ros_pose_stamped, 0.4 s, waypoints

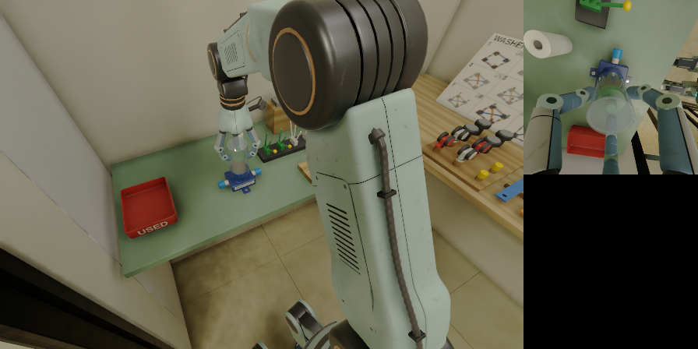R 476 -130 127, 0 0 -100, -86 51 0, 50, tips 0 -33 146, 29 17 145, -28 17 146. Camera 42 158 583, 51 -45 -73, -66 -75 0
pose: {position: {x: 0.4763, y: -0.1296, z: 0.1269}, orientation: {x: 0.496, y: -0.868, z: -0.002, w: 0.000}}
gripper: {position: 0.0500}
thumb: {thumb_x: 0.0000, thumb_y: -0.0329, thumb_z: 0.1457}
index: {index_x: 0.0288, index_y: 0.0168, index_z: 0.1455}
middle: {middle_x: -0.0278, middle_y: 0.0172, middle_z: 0.1456}

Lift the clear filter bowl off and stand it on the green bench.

pose: {position: {x: 0.4821, y: -0.1242, z: 0.2306}, orientation: {x: 0.495, y: -0.869, z: -0.002, w: 0.000}}
gripper: {position: 0.0353}
thumb: {thumb_x: 0.0000, thumb_y: 0.0072, thumb_z: 0.1237}
index: {index_x: -0.0155, index_y: -0.0117, index_z: 0.1105}
middle: {middle_x: 0.0152, middle_y: -0.0118, middle_z: 0.1106}
